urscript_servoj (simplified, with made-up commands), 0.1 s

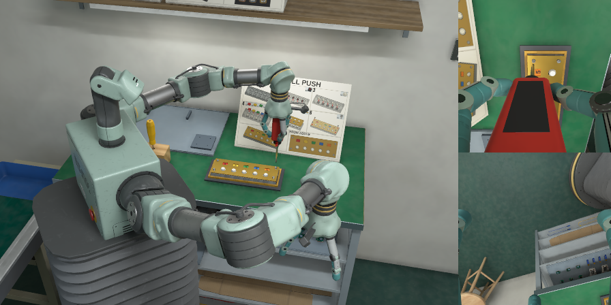R joints -16 118 19 110 -95 98 87, 383 -438 276, 0 0 -100, 0 100 0, 142, tips 0 -82 147, 71 41 147, -71 41 147. L joints 91 17 -81 56 -137 121 -103, 640 144 191, 1 0 -100, -17 -99 -1, 39, tips 0 25 146, 30 -17 146, -19 -12 146. Torso joints 355. Base. Camera -227 -1130 1254, 38 71 -60, 88 -47 0
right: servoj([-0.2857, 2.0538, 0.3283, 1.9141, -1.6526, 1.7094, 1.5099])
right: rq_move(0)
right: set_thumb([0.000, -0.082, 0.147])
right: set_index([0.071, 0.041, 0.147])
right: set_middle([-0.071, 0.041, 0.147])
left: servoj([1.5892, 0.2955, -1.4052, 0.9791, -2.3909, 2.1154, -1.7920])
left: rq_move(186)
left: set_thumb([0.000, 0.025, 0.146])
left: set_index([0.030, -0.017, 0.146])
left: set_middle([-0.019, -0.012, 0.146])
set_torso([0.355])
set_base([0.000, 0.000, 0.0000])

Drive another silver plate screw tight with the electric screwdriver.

left: servoj([1.5568, 0.2998, -1.4021, 0.9938, -2.3939, 2.0850, -1.7760])
left: rq_move(212)
left: set_thumb([0.002, -0.005, 0.129])
left: set_index([-0.012, 0.009, 0.117])
left: set_middle([0.006, 0.003, 0.128])
